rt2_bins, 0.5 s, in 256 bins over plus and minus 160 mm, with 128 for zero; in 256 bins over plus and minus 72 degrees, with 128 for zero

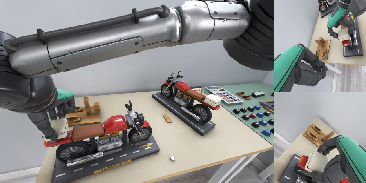R 465 110 179, -1 0 -100, 100 8 -1, 41, tips 15 19 124, 24 74 126, 6 74 125, -10 42 56, -22 41 51. L 468 299 288, -1 -1 -100, -57 82 0, 0, tips 15 -42 124, 24 -50 126, 6 -49 124, -10 -42 60, -21 -40 54. Base. Camera 214 -24 433, 81 -24 -53, -24 -97 7

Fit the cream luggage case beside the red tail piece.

0 128 128 121 129 128 128 186 128 128 128 128 128 128 128 128 128 128 128 128 128 128 128 128 128 128 128 128 128 255 128 128 128 128 128 128 128 128 128 128 128 128 128 128 128 128 128 128
